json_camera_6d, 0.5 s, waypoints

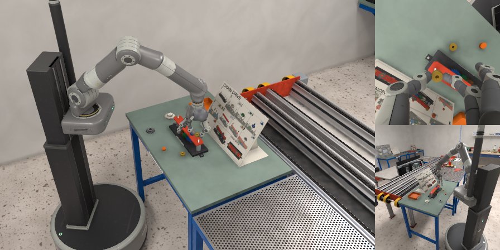R 51 42 1968, 1 80 60, -87 -29 40, 22, tips 0 -24 175, 30 95 176, 0 21 177, -30 95 176. Base. Camera 1352, 0 -80 -60
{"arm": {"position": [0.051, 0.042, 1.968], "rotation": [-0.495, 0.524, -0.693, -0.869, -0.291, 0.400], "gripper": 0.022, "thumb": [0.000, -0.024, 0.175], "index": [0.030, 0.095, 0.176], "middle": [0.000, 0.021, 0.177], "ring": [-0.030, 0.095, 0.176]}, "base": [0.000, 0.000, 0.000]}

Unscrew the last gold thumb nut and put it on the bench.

{"arm": {"position": [-0.046, 0.060, 1.961], "rotation": [-0.872, 0.298, -0.387, -0.489, -0.521, 0.700], "gripper": 0.007, "thumb": [0.000, -0.011, 0.171], "index": [0.030, 0.095, 0.176], "middle": [0.000, 0.002, 0.169], "ring": [-0.030, 0.095, 0.176]}, "base": [0.000, 0.000, 0.000]}
